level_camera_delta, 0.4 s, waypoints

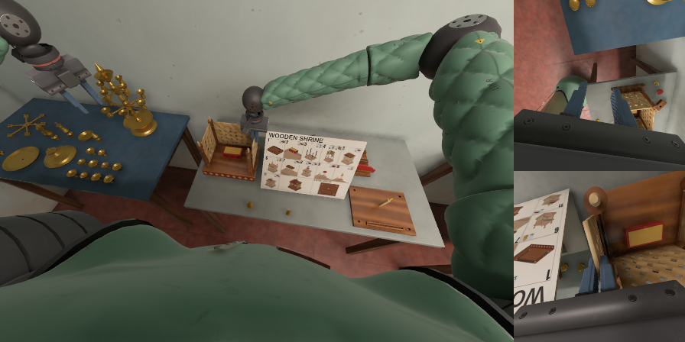R -8 600 531, 0 100 0, -99 0 16, 5. L -523 357 457, 0 100 0, 52 -1 86, 40. Base. Head 9 59. Camera 1589, 0 86 51, 100 0 0

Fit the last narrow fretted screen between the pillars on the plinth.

R493500501500500500495 L500500500499500501500 B500500500 E500498
